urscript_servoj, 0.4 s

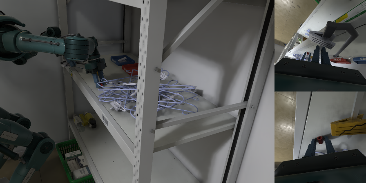R joints 93 69 -104 116 -107 87 -55, 410 -361 14, 8 -24 -97, 97 23 2, 30. L joints 42 3 -46 104 48 -90 -11, 419 -113 54, 14 -60 -79, 97 23 0, 7. Torso joints 244. Base. Camera -322 -1239 507, 69 59 -42, 67 -75 5
servoj([1.6190, 1.2081, -1.8069, 2.0240, -1.8633, 1.5235, -0.9548]) # right
rq_move(186) # right
servoj([0.7389, 0.0453, -0.8114, 1.8155, 0.8391, -1.5715, -0.1838]) # left
rq_move(239) # left
set_torso([0.244])
set_base([0.000, 0.000, 0.0000])

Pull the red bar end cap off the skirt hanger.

servoj([1.6607, 1.2253, -1.7756, 2.0493, -1.8391, 1.5728, -1.0062]) # right
servoj([0.7390, 0.0454, -0.8115, 1.8165, 0.8384, -1.5714, -0.1837]) # left
rq_move(255) # left
set_base([0.000, 0.000, -0.0003])
